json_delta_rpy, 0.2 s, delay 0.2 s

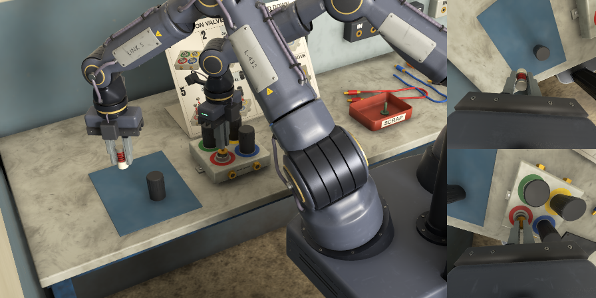R 489 173 89, 0 0 -100, 41 -91 0, 7. L 490 421 139, 0 0 -100, -59 -81 0, 23. Base. Camera -525 679 860, 73 -37 -57, -48 -88 -5

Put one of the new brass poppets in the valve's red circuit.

{"right": {"position": {"x": -0.4, "y": 0.7, "z": -5.1}, "grip": 0.00}, "left": {"grip": 0.00}}
